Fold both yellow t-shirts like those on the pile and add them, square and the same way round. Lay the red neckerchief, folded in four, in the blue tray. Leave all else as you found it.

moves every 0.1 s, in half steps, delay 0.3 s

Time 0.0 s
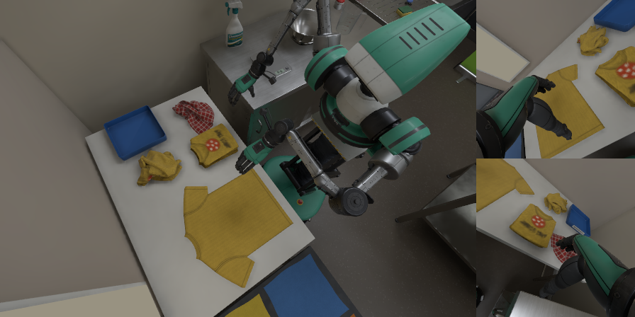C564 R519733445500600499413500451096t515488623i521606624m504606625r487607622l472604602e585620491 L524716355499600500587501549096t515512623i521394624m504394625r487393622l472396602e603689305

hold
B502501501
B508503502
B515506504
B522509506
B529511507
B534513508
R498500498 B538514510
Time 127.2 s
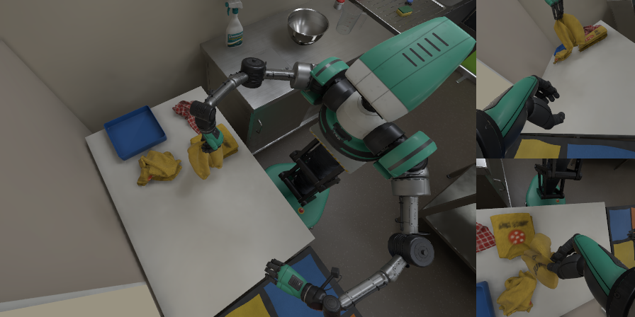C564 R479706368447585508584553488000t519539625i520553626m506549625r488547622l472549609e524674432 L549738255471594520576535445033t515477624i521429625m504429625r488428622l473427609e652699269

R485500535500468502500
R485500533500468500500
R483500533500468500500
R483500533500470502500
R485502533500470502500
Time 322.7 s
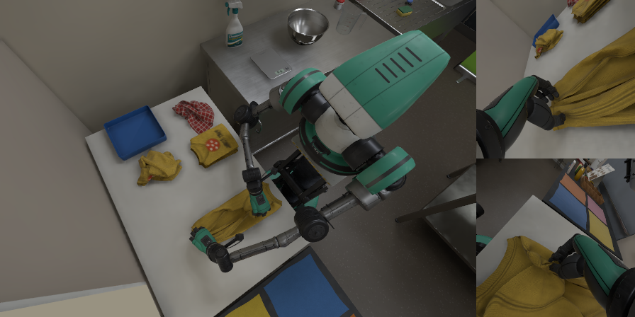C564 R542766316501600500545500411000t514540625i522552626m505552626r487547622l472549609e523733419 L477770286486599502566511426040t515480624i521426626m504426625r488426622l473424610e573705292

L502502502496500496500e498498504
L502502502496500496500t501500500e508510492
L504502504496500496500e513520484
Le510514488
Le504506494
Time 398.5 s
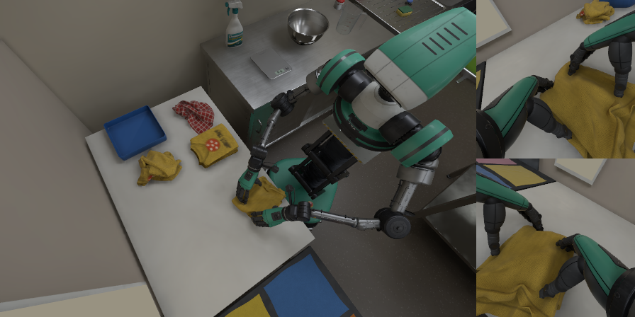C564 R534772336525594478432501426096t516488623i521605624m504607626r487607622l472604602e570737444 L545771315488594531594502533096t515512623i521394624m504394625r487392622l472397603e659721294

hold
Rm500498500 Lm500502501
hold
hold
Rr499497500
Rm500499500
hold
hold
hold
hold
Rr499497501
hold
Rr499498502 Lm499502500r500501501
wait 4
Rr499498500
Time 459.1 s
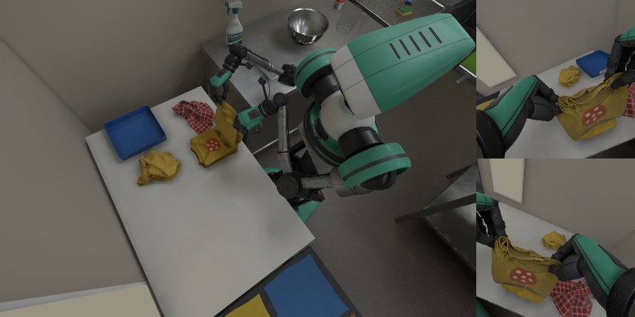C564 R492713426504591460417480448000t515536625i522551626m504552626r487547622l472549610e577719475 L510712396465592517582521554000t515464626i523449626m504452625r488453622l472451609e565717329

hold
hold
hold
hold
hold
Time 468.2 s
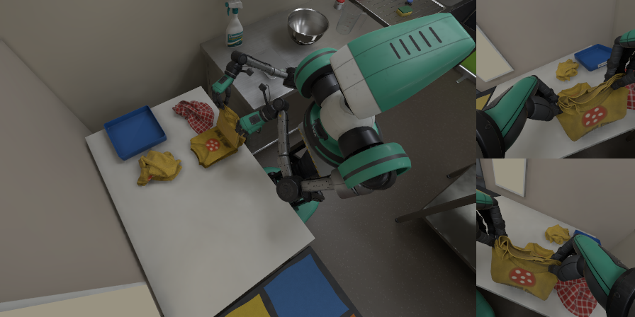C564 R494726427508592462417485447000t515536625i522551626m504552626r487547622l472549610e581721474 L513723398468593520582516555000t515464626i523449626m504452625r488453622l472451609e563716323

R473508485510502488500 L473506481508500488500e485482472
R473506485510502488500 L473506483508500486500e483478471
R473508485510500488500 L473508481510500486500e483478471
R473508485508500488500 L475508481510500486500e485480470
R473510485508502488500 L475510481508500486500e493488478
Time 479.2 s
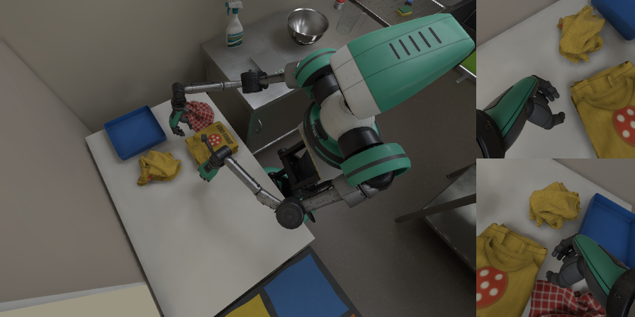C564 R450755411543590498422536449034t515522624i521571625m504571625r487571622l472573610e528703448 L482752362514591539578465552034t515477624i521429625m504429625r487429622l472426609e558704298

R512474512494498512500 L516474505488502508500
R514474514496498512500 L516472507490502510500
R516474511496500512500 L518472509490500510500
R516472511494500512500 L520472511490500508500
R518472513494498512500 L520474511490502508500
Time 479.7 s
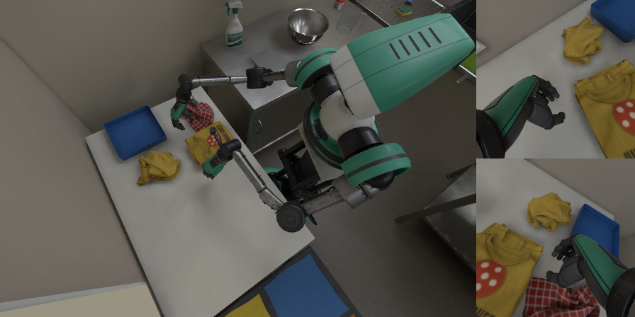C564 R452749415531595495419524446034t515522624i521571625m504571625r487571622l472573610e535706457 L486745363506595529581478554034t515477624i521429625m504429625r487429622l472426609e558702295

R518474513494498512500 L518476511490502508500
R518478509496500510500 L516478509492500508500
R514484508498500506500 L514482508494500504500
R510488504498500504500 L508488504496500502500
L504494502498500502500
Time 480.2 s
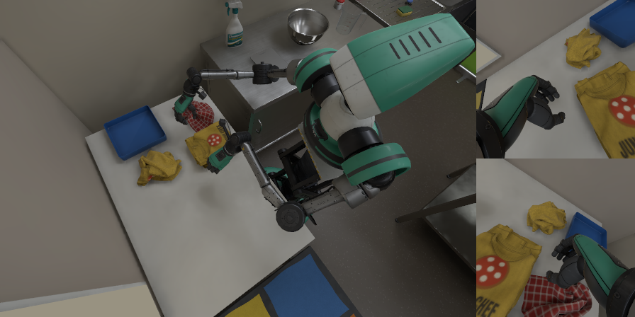C564 R456742419520598491417512446034t515522624i521571625m504571625r487571622l472573610e542708466 L490739365498598521583489555034t515477624i521429625m504429625r487429622l472426609e557700296

R502498500
L500500500
hold
R500500498t500497500i500503500m500503500r500504500l500504500 L498500502t500504500i500497500m500497500r500496500l500496500
R502500488500498496500t500491500i500509500m500509500r500509500l500510500 L488500508504502498500t500509500i500491500m500491500r500491500l501493500
R503502476500498490500t500491500i500509500m500509500r500509500 L475500517508502496500t500509500i500491500m500491500r500491500l501493500
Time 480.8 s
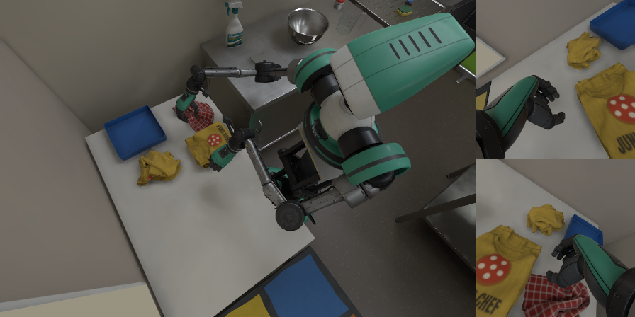C564 R457740419518598490417510446034t515522624i521571625m504571625r487571622l472573610e544708468 L492737366497598519583492556034t515477624i521429625m504429625r487429622l472426609e556700296

R503504462499498484500 L459504527514502492500l500495500
R502508452501498480500 L451508536518502491500l499497500
R502512450501496478500 L451512536520504491500e487494534
R503514456501496478500 L455516531520504491500l500499500e489494530
R503516462501498478500 L461518523522502491500
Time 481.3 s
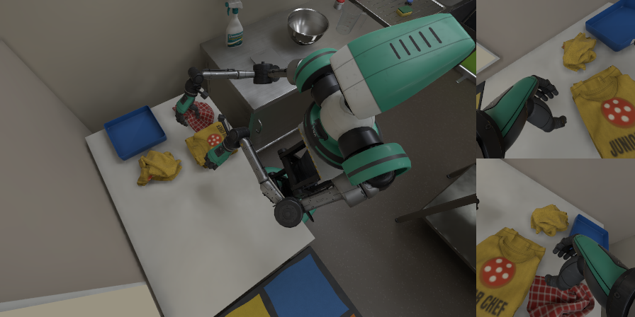C564 R458741413527596490419517444052t515513624i521581625m504581625r487581622l472583610e539708462 L485738370502596526583484553052t515486624i521420625m504419625r487419622l473418609e554700302

R501520468501498478500 L469522519522502489500
R499522478501496480500 L476524515520504489500
R498526486501496480500 L484526509518504491500
R500530494500498486500 L492530502514502496500
R500534498 L500536500
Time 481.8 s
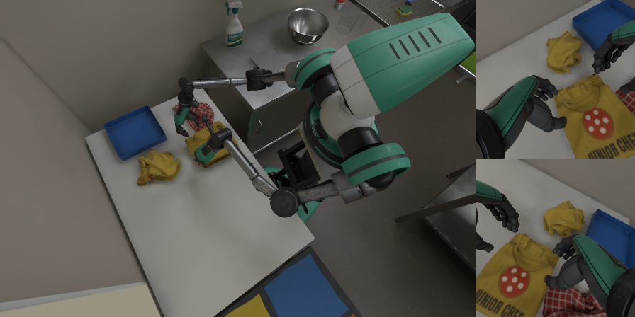C564 R459745403546588493426534442053t515513624i521581625m504581625r487581622l472583610e531706450 L475743378512589543582467546053t515487624i521419625m504419625r487419622l472417609e552699309

R502538500 L502538500
R502538500 L502538500
R500532500 L502532502
R498524502 L500522500
R500512500 L500512500
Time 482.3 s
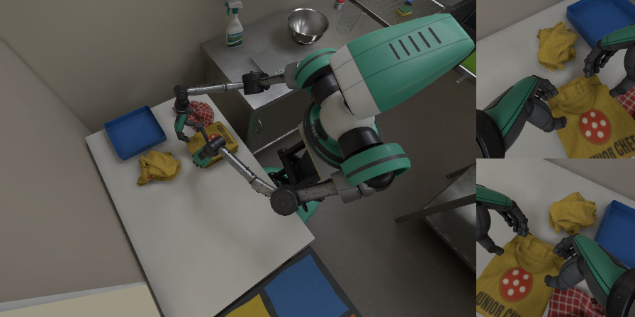C564 R460754401554584494430540441053t515513624i521581625m504581625r487581622l472583610e529706446 L474752379515585550582461542053t515487624i521419625m504419625r487419622l473417609e554703311

hold
hold
hold
hold
R500500500
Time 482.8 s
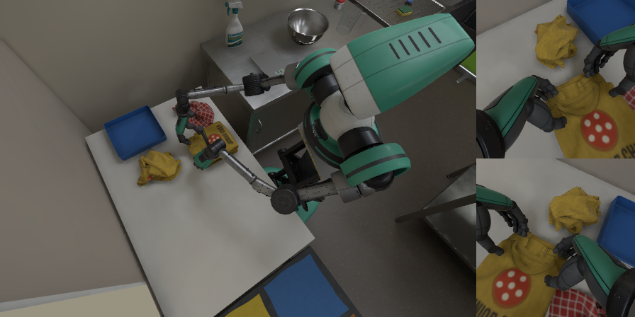C564 R460758401553584494430540441053t515513624i521581625m504581625r487581622l472583610e530707445 L474756379515585550582461542053t515487624i521419625m504419625r487419622l473417609e555704311

R500504500 L500502500
R500506500 L500506500
R500508500 L500508500
R500508500 L500508498
R500506500 L502508498
R500506500 L502508498
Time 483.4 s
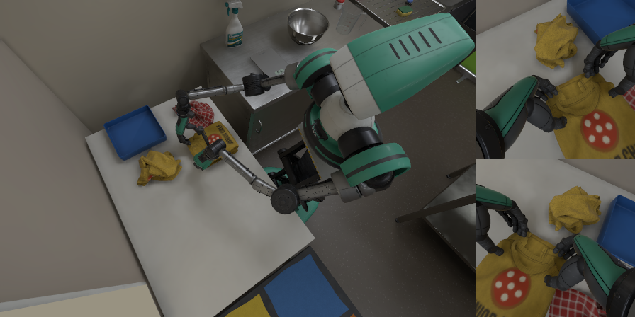C564 R460760401553584494430540441053t515513624i521581625m504581625r487581622l472583610e530707445 L474757379515585550582461542053t515487624i521419625m504419625r487419622l473417609e555704312

R500498500 L500498500
Lm499498501
hold
hold
hold
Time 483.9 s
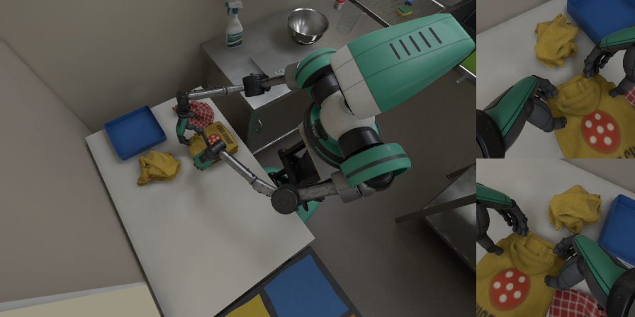C564 R460760401553584494430540441053t515513624i521581625m504581625r487581622l472583610e530707445 L474757379515586550582461542053t515487624i521419625m504420625r487419622l473417609e555704312

hold
R502502500500500502500 L502502502498500502500m500498500
R502504500498500506500 L502504502496500504500
R502504502496500508500 L502504502496500506500m500497501
R502502502494500508500 L502504502496500508500
R502504502494500508500 L502504502494500508500
R502504500496500508500 L502504502494500506500
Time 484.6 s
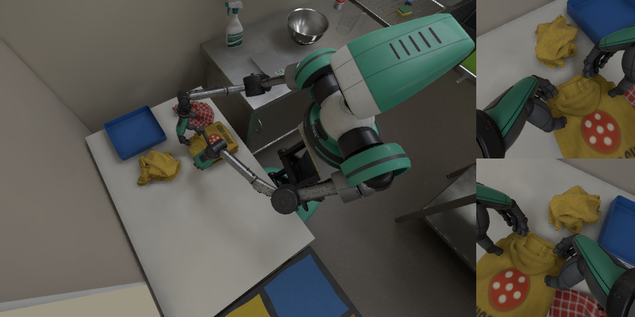C564 R460761401550586492428536440053t515513624i521581625m504580625r487581622l472583610e531708447 L474757379512587548583464543053t515487624i521419625m504420625r487419622l473417609e555705311

R502504500
Rm500501501
Lm499496501
Rm500502501
Rt500503500i500497500m500498500r500497500l500499500 Lt500497500i500503500m500501500r500503500l500503500
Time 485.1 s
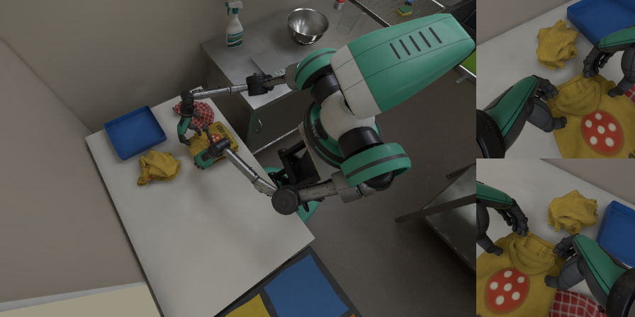C564 R460761402546588490427531440053t515513624i521581625m504580625r487581622l472583610e534710449 L474758379508589545584470544053t515487624i521419625m504420625r487419622l473417609e556705311

R498504498500500498500t500509500i500492500m500492500r500492500l500493500 L496504498t500491500i500508500m500508500r500508500l500509500
R496506496502500496500t500504500i500495500m500496500r500494500 L492506496502500498500t500499500i500502500m500501500r500506500l500506500
R496504494504500494500t501513498i500494499m500497499r500495500l500494499 L492504498504500494500t501487498i500506499m500503499r500505500l500505500
R496502494506500492500t502524495i500488498m500494499r500495500l500495500 L494502498506500492500t502476495i500512498m500506499r500504500l500503500
R494504494506500492500t503531490i500484496m500492498 L494502498506500492500t502468491i500517497m500507499l500503500
R492502494506500492500t502524492i500486497m500491499r500495500l500495500 L492502496506500490500t502476492i500514497m500509499r500505500l500505500e490484506
R492502494508500490500t501511496i500491498m500492499r500494500l500494500 L492500496506500490500t501487496i500510498m500509499r500507500l500507500e486478506
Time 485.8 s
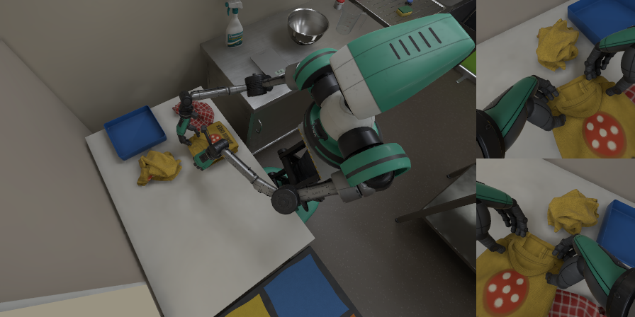C564 R460762401547588491427533440038t515521624i521574625m504574624r487574622l472575609e532709447 L473758379510588546584468544040t515480624i521425625m504426624r487426622l472424609e555705312

R494500496508500492500t497476508i500510503m500503502r500501500l500500499 L492500498506500490500t500501502i500504500m500506500r500508500l500508500e488480508
R496498496506500494500i500510503m500506503l500502500 L496500498t499507504i500501501m500502501r500507500l500507500e492490504
Rl500503500 Lt499509504i500500501m500501501r500506500l500506500
R500500500m500505502 L500498500500500500500t499509504i500499501m500500501r500504500
Lt499507503i500498501m500500501r500503500l500503500
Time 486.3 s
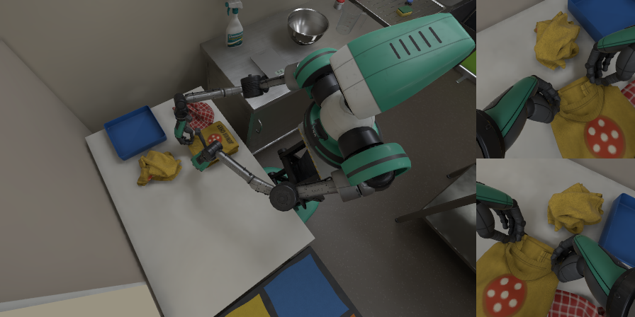C564 R458762399555584497431543442013t516537621i521564624m504565624r488568621l472570609e527704440 L471759378518585550580458542000t517452618i521442623m504438623r487436622l472434609e553701314

Rm500505501 Lt499506502r500502500
R500500500 Lt499503501r500502500
Rm500505502 Lm500501500l500501500
Rm500505502
hold
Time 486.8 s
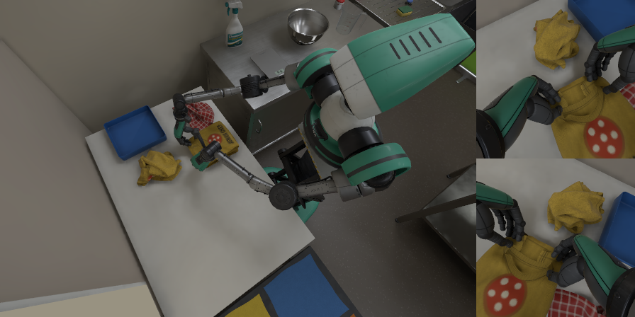C564 R458762399555583497431544442029t515524624i521569625m504568625r488570621l472571609e527704440 L471759378518584550580458542010t515464623i521440625m504439624r487443622l472440609e552701314

hold
Rm499505501 Lt500501500
R500496500t501496500i500504500m499510501r500504500l500504500 L500496500i500499501m500499501
R500484500t501490500i500510500m499517501r500509500l500509500 L500482500t500507501i500494501m500494501r500493501l500493501e494486490
R500468500t500487500i500513500m500521500r500512500l501511500 L500466500t500515502i500487501m500487501r500488500l500484501e489476484
R500450498m500514499r500509500 L500452498t500517501i500485500m500487500r500485500e489474484
R500446498500498500500m501500499l500505500 L502448500500502500500t500513500m500490500l500487499e492480486
R502462498498492502500m500494500 L502458500498508506500r500490500l501492499
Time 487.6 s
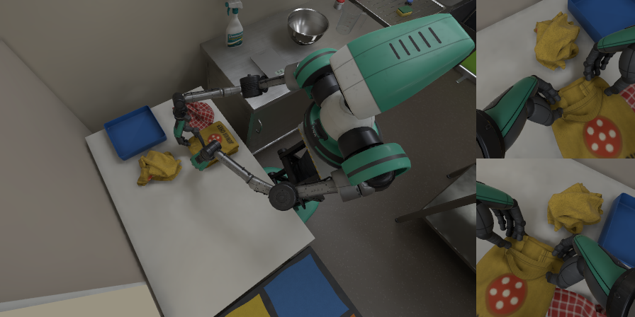C564 R458759399555583497431544442051t515515624i521578625m503585626r488579621l473580609e527704441 L471755378518584550580458542024t515472624i521433626m504433625r487436622l472433610e551698312

R502484498498486506500m500494500 L502474502494516510500
R500494498496480510500 L504482506492522514500m500499500
R500498496496476510500 L508486508493524516500
R502498494496474510500 L514488510493526516500
R502498492496474510500 L518488511493526516500
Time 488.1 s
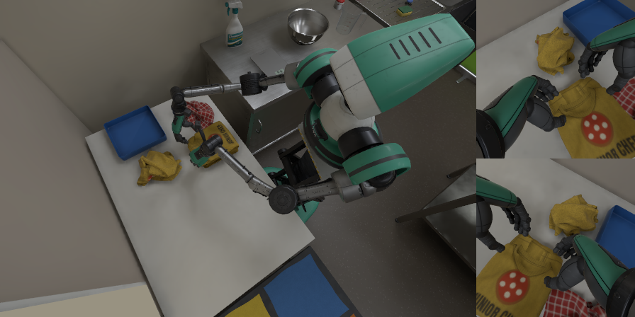C564 R458751399552586501435540435058t515510624i521583625m504584625r488583621l473585609e526702443 L471746378517587546587465535047t515484624i521423625m504423625r487422622l473420609e550695308

R502498492496474510500 L518488511493526516500
R500498492496476512500 L520490513493526516500
R500498492496476512500 L522492513493526516500
R502498492496474510500 L525494515493526516500
R502498490494474510500 L525492515493526516500
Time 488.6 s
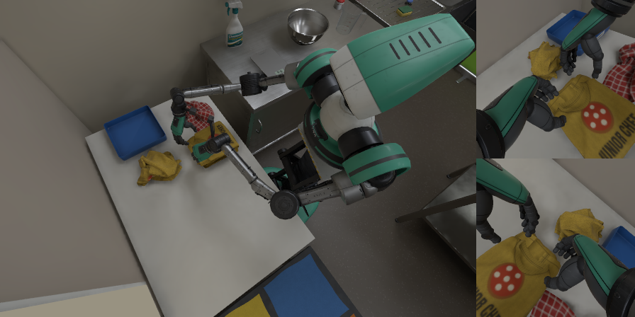C564 R457751398542590508448531420058t515510624i521583625m504583625r488583621l473585609e526702442 L476743381513593535597481515047t515484624i521423625m504422625r487421622l473419609e552695303

R502498490494476510500 L523494515493526518500e501492482
R504498490496476512500 L522494513493526518500e501492484
R504498490496474512500 L522496513493526516500
R504500490496474510500 L520496513493526516500
R504500490496476510500 L518498511493526516500
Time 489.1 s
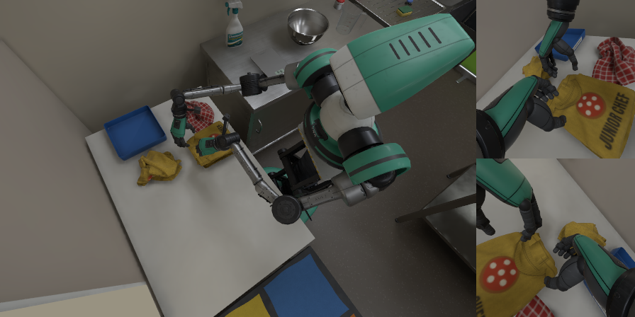C564 R457750395530595513465523409058t515510624i521583625m504583625r488583621l473585609e526703442 L481742384505597526600497493047t515485624i521423625m504422625r487421622l473419609e553695299

R506500492494476510500 L514498512495526516500
R506500492494474510500 L514500512499526518500
R506502492492472508500 L512500512503526518500
R506504492492472508500 L510500510505526518500e513514484
R508506492490472508500 L508500514505526518500
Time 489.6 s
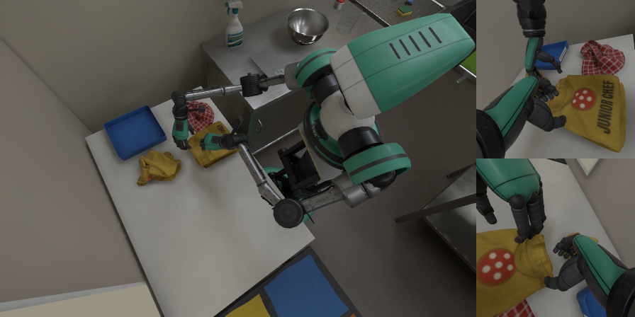C564 R458751393517598513485516402058t515510624i521583625m504583625r488583621l473585609e527704442 L485741387495598520594512469047t515485624i521423625m504422625r487421622l473419609e554695295

R508508490492472508500 L507502516505526516500
R508510490492472508500 L505500520505526518500
R508512490492472508500 L503502520505526518500
R510514490490474508500 L501502520505526518500
R510514488490474506500 L499502520507526518500
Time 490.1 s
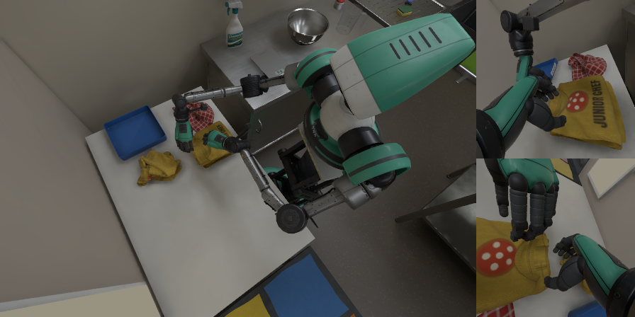C564 R459753390506599508510508401058t515510624i521583625m504583625r488583621l473585609e527704441 L487741392484595526581527448047t515485624i521423625m504422625r487421622l473419609e556697292

R510514488492472508500 L499502522507528516500
R508514488492472508500 L499502522505526516500
R508516490492476506500 L499502520505522516500
R508512492494480506500 L499504516504520514500
R506508494496484504500 L498504512502516510500
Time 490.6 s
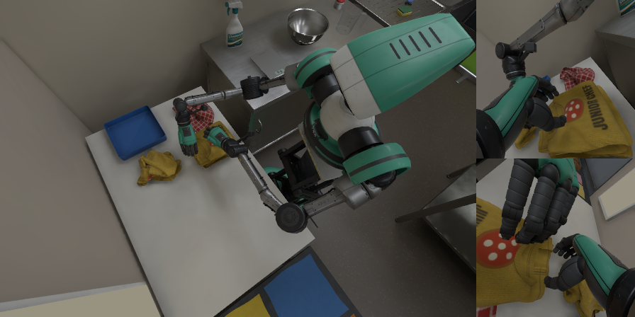C564 R461756387498600500534501406058t515510624i521583625m504583625r488583621l473585609e527705439 L486742397477591534561541432047t515485624i521423625m504422625r487421622l473419609e555694292

R504506494496490502500 L498502508502510506500
R502502496498496502500
hold
hold
hold
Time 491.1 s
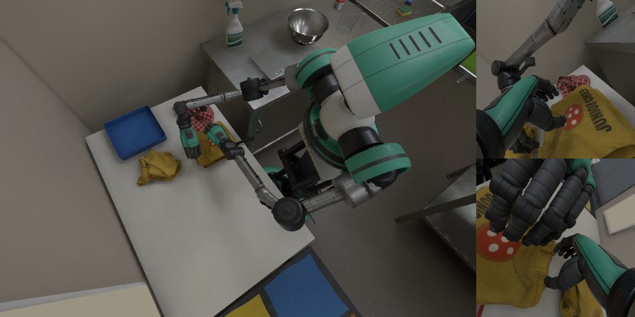C564 R462759385494600496545499411058t515510624i521583625m504583625r488583621l473585609e527706437 L486743401474588539549547426047t515485624i521423625m504422625r487421622l473419609e552690294

hold
Lt501499500i500498500
Lt520493501i501485499m500493501r500498500
Lt544469491i502465493m500471502r499486501l498495499
Lt550447475i504449481m500452495r498465496l494482495
Lt529434459i504457478m500440478r496449484l491472488
Lt493440458i503476484m500462482r497458481l491469482
Lt484464473i501490492m500482488r498473481l493476481
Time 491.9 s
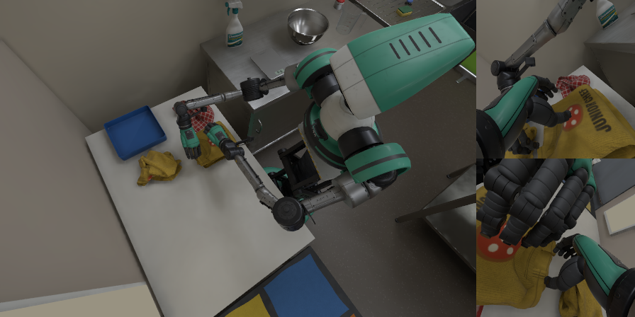C564 R462759385494600496545499411058t515510624i521583625m504583625r488583621l473585609e527706437 L486743401474588539549547426052t550466621i523396622m504402628r487411623l471416609e552690294

Lt488486490i501493493m500491492r499488490
Lt495496498m500493493r499493494
L500502500
R500502500 L502512500t498500501
R502504502 L502524500t499500500
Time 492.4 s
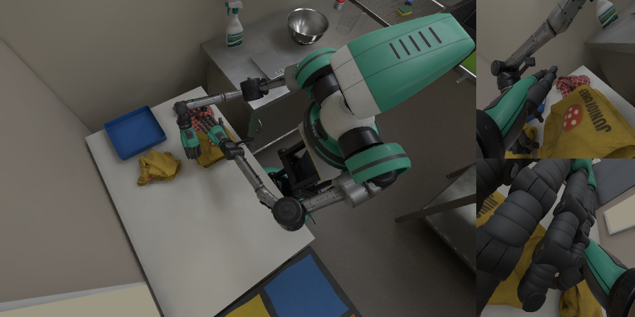C564 R462759385494600496545499411058t515510624i521583625m504583625r488583621l473585609e527706437 L486743401474588539549547426028t558398575i526359600m504350606r483358600l460378587e552690294

R502506502 L502536498502500502500
R502508502 L502546498504500504500
R502510502 L502550498
R504510502500498500500 L500548498504500502500
R502508502 L502548498504500502500
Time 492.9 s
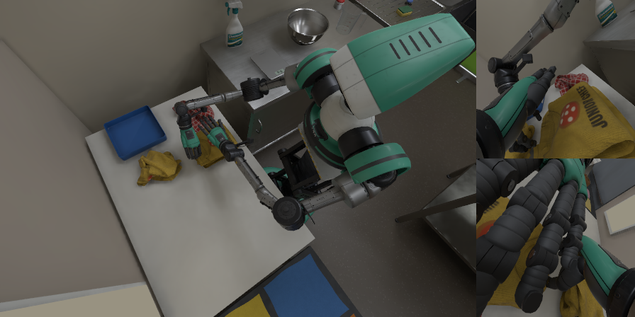C564 R463759385494600496545499411058t515510624i521583625m504583625r488583621l473585609e528706438 L486747401474588540549548427030t555396575i527357597m504346602r482355598l460377585e553693295

R502508500 L502548498504500502500
R502508500 L502544498
R504506502 L502536498502500502500
R502504502 L502528500
L500518500500500502500
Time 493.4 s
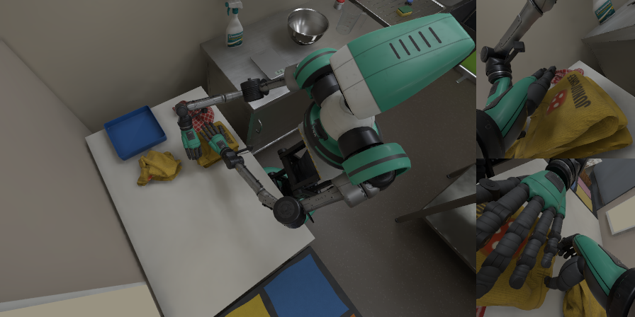C564 R463762386494600496546499411058t515510624i521583625m504583625r488583621l473585609e528707437 L486760400472586543547551428030t555396575i527357597m504346602r482355598l460377585e556701298

R500502500 L500508500
hold
hold
hold
hold
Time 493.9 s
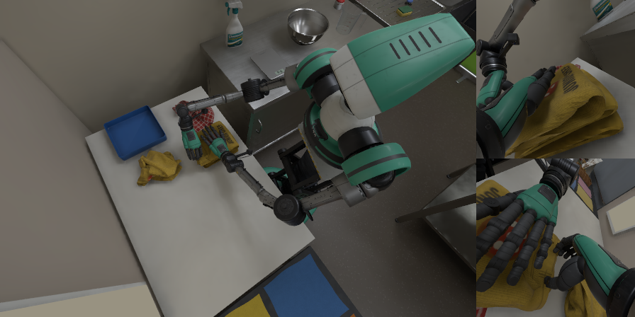C564 R464763386494600496546499411058t515510624i521583625m504583625r488583621l473585609e528707437 L486767400471585544547552429030t555396575i527357597m504346602r482355598l460377585e557704301

hold
R500504500
R500506500
R500506500
R500506500
R500506500
hold
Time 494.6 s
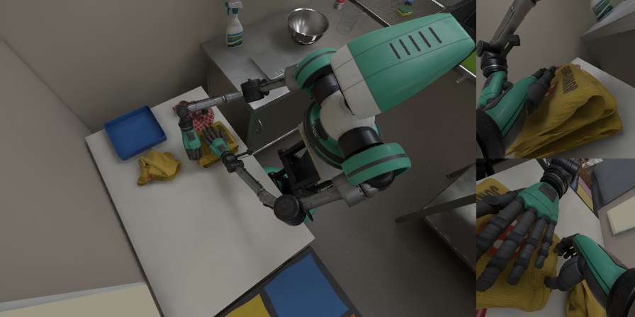C564 R464764386494600496546499411058t515510624i521583625m504583625r488583621l473585609e528707437 L486767400471585543547552429030t555396575i527357597m504346602r482355598l460377585e557704301

hold
R500506500i500501500
hold
R500506500
Rt501501500
Rt501501501
hold
Ri500501501
hold
Rt501499500
Rt500503500i500498500m500499500r500495500l500495500
Rt500508499i500495499m500498500r500494500l500494500
Rt501512499i500493499m500497500
Rt501509499m500496500r500497500l500497500 L498504500
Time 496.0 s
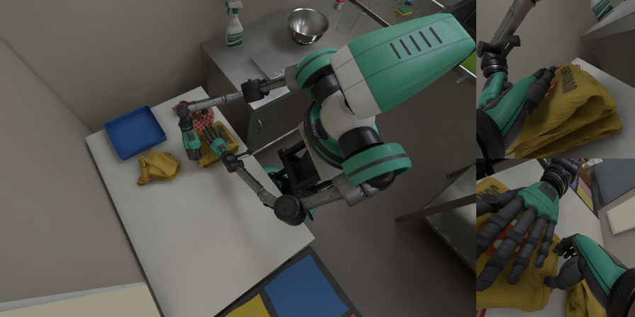C564 R464764386494600495546499411057t515511625i521582626m504583625r488582621l473584609e528707437 L486767400471585543547552429030t555396575i527357597m504346602r482355598l460377585e557704301

Rm500496500r500496500l500496500
Rt500502500i500496500m500496500r500495500l500495500 L500506500
Rt500501500i500496500r500496500l500496500 L500506500
Rr500497500l500497500 L500506500
Rt500501500m500499500r500498500 L498504500
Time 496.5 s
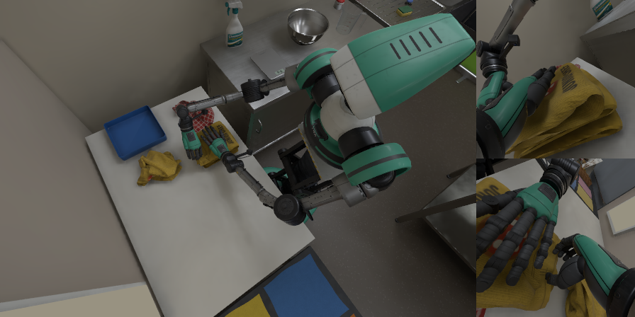C564 R463764386494600496546499411045t515518624i521578625m504578625r488574622l473576609e528707437 L486767400471585544547552429030t555396575i527357597m504346602r482355598l460377585e557704301

Rt500499500 L498506500
Rr500499500
L500504502
L500506502
hold
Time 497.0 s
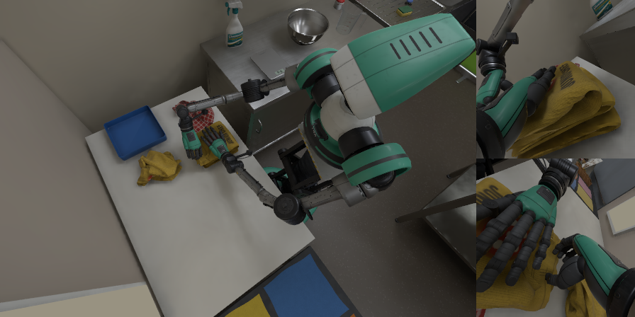C564 R464764385494600495546499411045t515517624i521578625m504576625r488571621l473573609e528707437 L486769400471585543547552429030t555396575i527357597m504346602r482355598l460377585e557704302

L498506500
L498506500
L500506500
L500504500
hold
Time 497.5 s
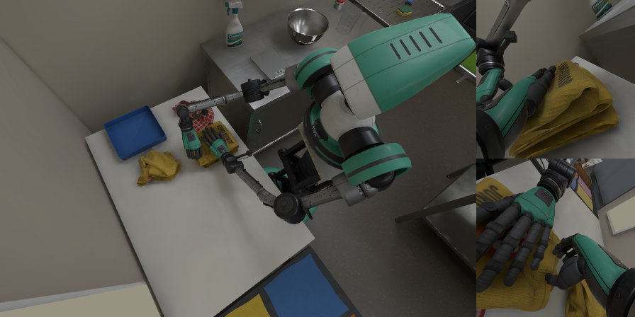C564 R464764385494600495546499411045t515517624i521577625m504576625r488570621l473573609e528707437 L486770400471585543547552429030t555396575i527357597m504346602r482355598l460377585e557705303

hold
hold
L498502502
L498506502
L500506500
L500506500
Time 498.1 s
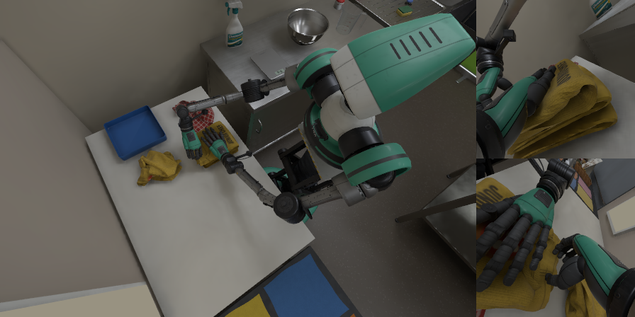C564 R464764385494600495546499411045t515517624i521577625m504576625r488570621l473573609e528707437 L486771400471585543547552429030t555396575i527357597m504346602r482355598l460377585e557705303

L498506500
L498506500
L500506500
L500508502
L500508502
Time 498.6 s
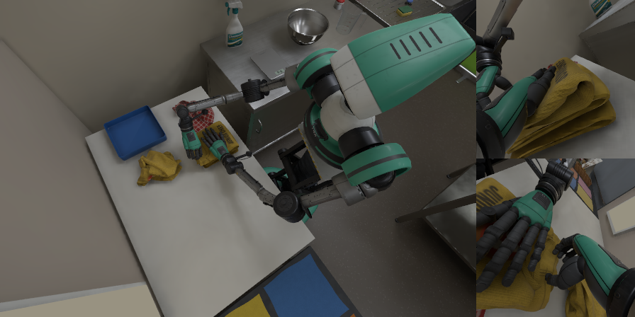C564 R464764385494600495546499411045t515517624i521577625m504576625r488570621l473573609e528707437 L486773400471585544547552429030t555396575i527357597m504346602r482355598l460377585e557705304

L500506500
L500506500
L498506500
L498506502
L498506500t500499500
